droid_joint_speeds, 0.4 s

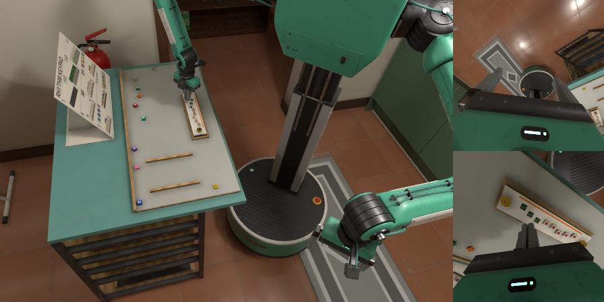R joints -62 90 -19 117 17 -29 -100, 137 -511 79, 0 -1 -100, 10 100 -1, 2. L joints 57 42 -62 93 66 -95 44, 630 246 303, 0 0 -100, 0 -100 0, 110. Torso joints 887. Base. Camera 1039 115 1063, -57 -26 -78, -48 87 6

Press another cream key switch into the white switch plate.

[0.32, -0.34, -0.13, -0.03, 0.21, -0.20, -0.62, 1.00, 0.00, -0.01, 0.00, -0.02, 0.00, 0.00, -0.01, 0.00, 0.000, 0.000, 0.000, 0.000]
